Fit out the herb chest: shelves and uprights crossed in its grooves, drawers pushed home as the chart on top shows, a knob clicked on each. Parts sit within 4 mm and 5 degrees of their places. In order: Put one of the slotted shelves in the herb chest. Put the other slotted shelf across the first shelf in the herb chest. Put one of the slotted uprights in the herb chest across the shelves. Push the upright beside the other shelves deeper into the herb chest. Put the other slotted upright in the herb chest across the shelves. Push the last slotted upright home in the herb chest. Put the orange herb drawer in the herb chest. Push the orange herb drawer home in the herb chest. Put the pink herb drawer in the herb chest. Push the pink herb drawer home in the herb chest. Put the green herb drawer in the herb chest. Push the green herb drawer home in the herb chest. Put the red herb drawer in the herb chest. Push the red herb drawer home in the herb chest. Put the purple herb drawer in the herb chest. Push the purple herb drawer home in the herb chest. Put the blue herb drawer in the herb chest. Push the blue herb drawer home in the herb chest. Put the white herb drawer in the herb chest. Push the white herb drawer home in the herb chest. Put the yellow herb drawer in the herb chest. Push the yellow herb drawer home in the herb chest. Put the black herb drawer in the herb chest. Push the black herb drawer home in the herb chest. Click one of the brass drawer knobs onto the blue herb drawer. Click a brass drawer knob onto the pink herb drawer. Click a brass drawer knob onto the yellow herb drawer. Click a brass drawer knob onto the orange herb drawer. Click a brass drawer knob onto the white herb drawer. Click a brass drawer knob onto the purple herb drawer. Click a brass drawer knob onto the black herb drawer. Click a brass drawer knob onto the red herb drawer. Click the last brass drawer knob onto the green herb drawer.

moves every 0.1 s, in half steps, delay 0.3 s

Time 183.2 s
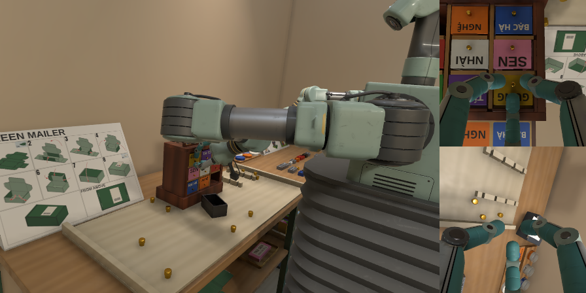C514 R566555548437577507448451570024t500480646i517510647m483510646e672507528 L492568465432553551470543415021t500519647i516491647m485491646e487522383

L531516497485468428500
L527522506481458414500
L529528511479446411500
L533532514477438411500
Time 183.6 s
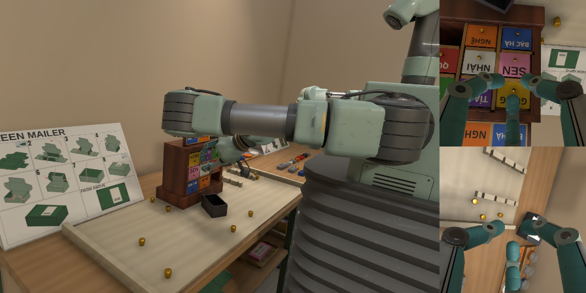C514 R566555548437577507448451570024t500480646i517510647m483510646e672506528 L499570461440567544484544411024t500520647i517490647m482490647e488519384

L538540516477426420500
L540544515477418429500
L542548514481414447500
L538548511486420465500
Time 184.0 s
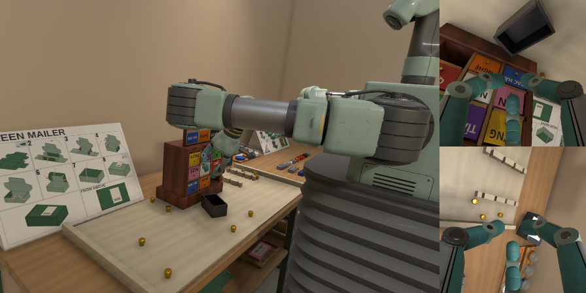C514 R566555548437578507448451570024t500480646i517510647m483510646e672506528 L504576463473594519533528410024t500520647i517490647m482490647e489515387

L529552506492442482500
L518552501497464493500
L507538497
hold
